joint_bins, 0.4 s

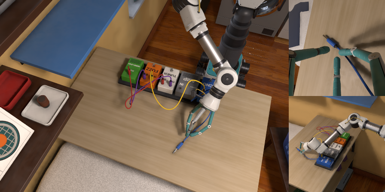R joints 99 14 -124 78 52 -62 -73, 849 -91 827, 64 -25 -73, -68 27 -68, 19, tips 0 -25 200, 10 6 199, -9 6 200. Torso joints 282. Base. Camera 1329 -92 1842, -49 -21 -84, -37 93 -2

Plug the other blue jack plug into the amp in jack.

117 122 127 98 131 144 113 27 128 128 128 128 128 128 128 128 128 128 128 128 128
